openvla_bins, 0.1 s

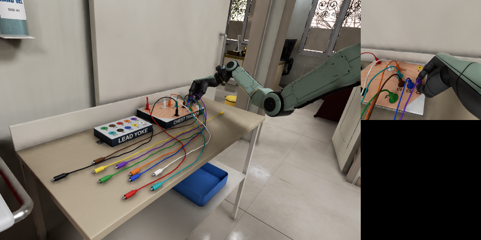R 67 -114 1173, -49 87 -5, -68 -35 64, 0, tips 14 44 147, 26 65 150, 8 52 82, -13 49 74. Base. Camera 424, 9 -91 -40

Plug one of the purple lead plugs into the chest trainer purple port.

128 129 128 128 128 128 0 129 128 128 128 128 128 128 128 127 128 128 127 128 128 128
